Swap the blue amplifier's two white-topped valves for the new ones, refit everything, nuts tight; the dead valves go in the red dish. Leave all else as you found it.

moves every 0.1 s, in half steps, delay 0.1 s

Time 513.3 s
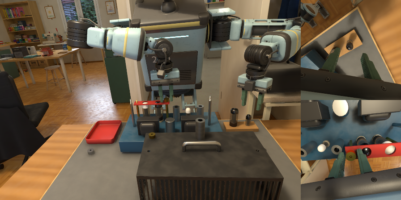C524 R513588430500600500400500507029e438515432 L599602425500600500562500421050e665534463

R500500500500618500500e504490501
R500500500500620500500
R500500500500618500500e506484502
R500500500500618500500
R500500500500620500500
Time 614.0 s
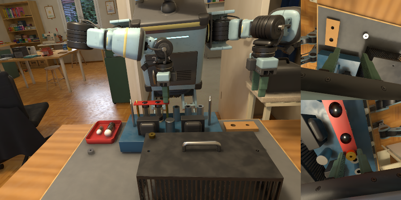C524 R513588430500600500507500600029e437516432 L592576404500600500488500401050e655528447

R500500500498380499500e500502500
R500500500500380500500
R500500500500382500500
R500500500500380500500e498506499
R500500500498380499500
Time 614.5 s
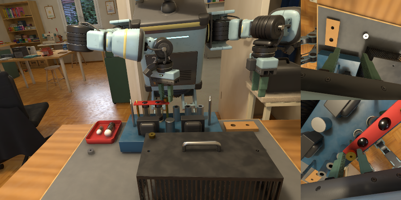C524 R513588430500600500414500551029e437518432 L592576404500600500488500401050e655528447

R500500500498380499500
R500500500500380500500e498506499
R500500500500380500500
R502500501500380500500
R500500500500388500500e498506499
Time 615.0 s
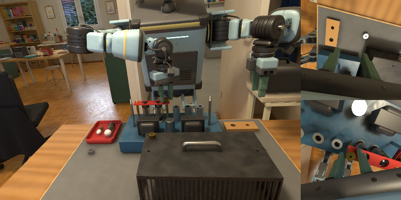C524 R513588429500600500416500446029e437520432 L592576404500600500488500401050e655528447

R500500500498430499500
R500500500498474499500
hold
hold
R500500500502548501471
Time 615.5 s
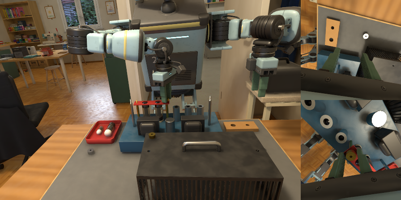C524 R513588430500600500446500416029e436521432 L592576404500600500488500401050e655528447

R500500500502596501500e502490501
R500500500500614500500
R500500500500616500500
R500500500500618500500e500496500
R500500500500616500500
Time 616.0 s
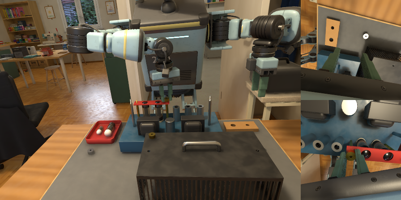C524 R513588429500600500401500487022e437520432 L592576404500600500488500401050e655528447

R500500500500616500500e502492501
R500500500500616500500
R500500500500616500500e504486501
R500500500500616500500
R500500500500616500500
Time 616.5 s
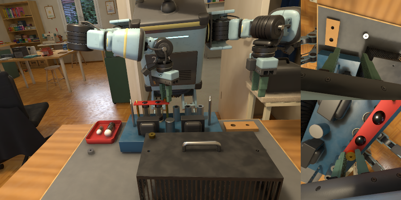C524 R513588430500600500441500581022e437518432 L592576404500600500488500401050e655528447

R500500500501616498500e504492501
R502500499501616498500
R501500498502614501500
R501500498502614501500e504488501
R501500498500616500500
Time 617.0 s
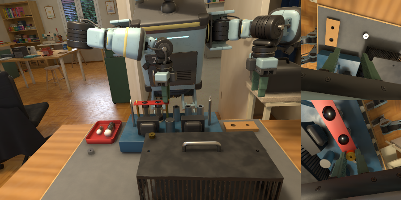C524 R513588430499600500542500591022e438516432 L592576404500600500488500401050e655529447

R501500498501616498500
R501500498501616498500e499492502
R501500498500616500500
R501500498500616500500e506486502
R501500498500616500500
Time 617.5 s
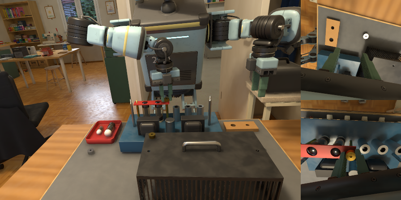C524 R513588430500600500600500506022e438513433 L592576404500600500488500401050e655529447

R501500498500618500500
R501500498500620500500e503484503
R501500498500622500500
R501500498500612500500
R501500498500572500500
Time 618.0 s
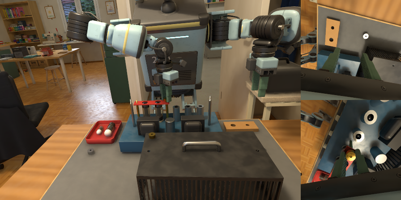C524 R513588430500600500551500414022e439509433 L592576404500600500488500401050e655528447

R501500498500526500500
hold
R501500498500500500500
R501500498500498500510
R501500498500490500508
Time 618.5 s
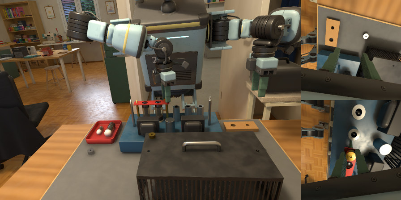C524 R513588430500600500532500405022e440509433 L592576404500600500488500401050e655528447

R500500500500476500500e502498501
R500500500500438500500
R500500500500402500500e496506499
R500500500500384500500
R500500500500382500500
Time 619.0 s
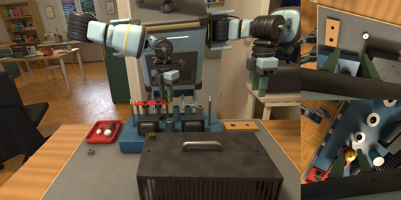C524 R513588429500600500569500427030e439510433 L592576404500600500488500401050e655529447

R499502502500380500500e499514498
R498500499500380500500
R498498499500380500500
R500500500500382500500e496508499
R500502500498382499500
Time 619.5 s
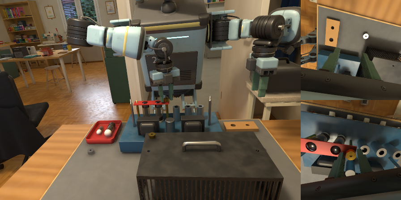C524 R513588430500600501592500539030e438513433 L592576404500600500488500401050e655529447

R500500500498380499500
R500500500500380500500e501512498
R500500500500382500500
R500500500500382500500e502508499
R500500500500380500500
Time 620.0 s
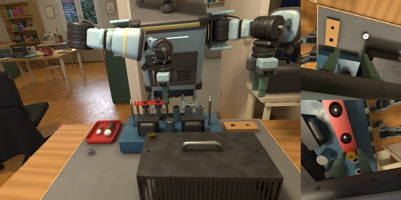C524 R513588429500600500507500600030e437516432 L592576404500600500488500401050e655529447

R500500500498380499500e500502500
R500500500498382499500
R500500500498380499500
R500500500500380500500
R500500500500380500500e500502500
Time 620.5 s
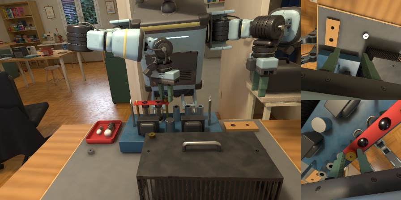C524 R513588429500600500414500551030e437518432 L592576404500600500488500401050e655528447

R500500500500382500500
R500500500498380499500
R500502500498380499500e498508499
R500500500500382500500
R500500500500388500500
